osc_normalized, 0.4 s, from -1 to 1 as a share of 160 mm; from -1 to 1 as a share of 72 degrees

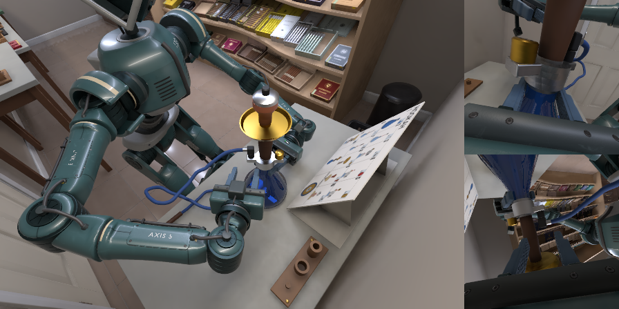R 446 -240 267, -17 94 -29, -98 -18 0, 44. L 464 -132 160, -43 -90 0, -90 43 0, 48. Base. Camera 575 -519 722, -31 55 -77, 93 36 -11

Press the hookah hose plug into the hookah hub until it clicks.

[-0.023, -0.336, 0.419, -0.131, -0.009, -0.133, 0.10, 0.008, -0.003, -0.001, 0.001, 0.003, 0.274, 0.31, 0.000, 0.000, 0.000]
